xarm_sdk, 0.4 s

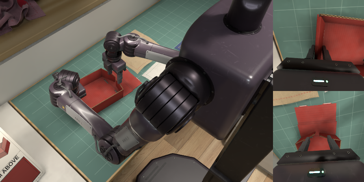R 507 -35 67, 0 1 -100, -99 13 0, 61. L 534 191 33, 12 -1 -99, -13 -99 0, 26. Base. Camera -75 503 979, 39 -47 -79, -74 -67 3
right.set_servo_cartesian([506.7, -34.8, 66.8, -179.9, 0.5, -97.3])
right.set_gripper_position(469)
left.set_servo_cartesian([534.1, 191.3, 33.2, -179.9, -7.0, -7.3])
left.set_gripper_position(199)
base.move(0.0, 0.0, 0.0)

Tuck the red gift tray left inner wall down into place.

right.set_servo_cartesian([506.7, -35.1, 65.9, -180.0, 0.4, -97.4])
right.set_gripper_position(468)
left.set_servo_cartesian([534.2, 191.1, 24.6, -180.3, -14.2, -7.3])
left.set_gripper_position(193)
